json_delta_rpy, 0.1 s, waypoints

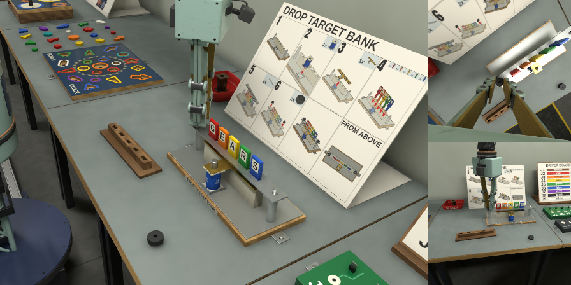R 452 -580 106, -1 0 -100, -67 -74 0, 25. Base. Camera 81 -1218 506, 45 71 -54, 86 -51 6

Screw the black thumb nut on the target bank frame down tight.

{"arm": {"position": {"x": 0.9, "y": -0.1, "z": 1.0}, "rotation": {"roll": 0.4, "pitch": -0.4, "yaw": 0.6}, "grip": 0.18}, "base": {"forward": 0.0, "left": -0.6, "turn_left": 0.0}}
